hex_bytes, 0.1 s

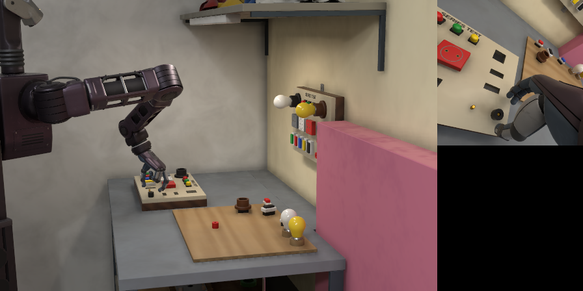R -220 489 1938, -21 98 3, 97 22 -12, 44, tips 12 13 104, 19 72 105, 6 67 106, -9 34 54, -18 33 49. Base. Camera 564, 0 18 98, 100 2 0

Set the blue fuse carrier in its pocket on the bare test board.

79F8EC7A07E88088268188008008008037F28008008008008007FF817800800800800800800
